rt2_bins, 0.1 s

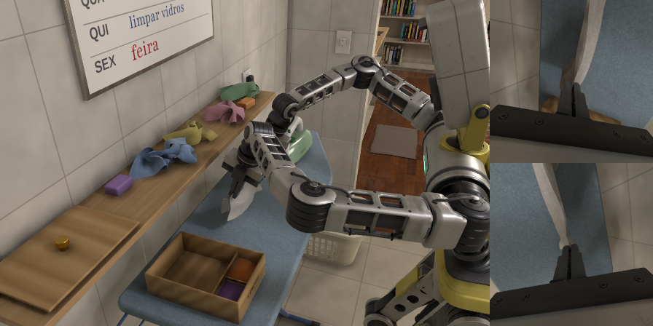R 569 -111 1016, 36 10 -93, 93 -11 35, 2. L 585 68 1017, 35 -2 -94, -93 11 -35, 2. Base. Camera 236 941 1653, 30 -81 -50, -94 -33 -2

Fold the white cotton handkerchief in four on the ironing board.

0 124 128 126 129 124 128 244 123 127 127 128 125 128 244 128 128 128
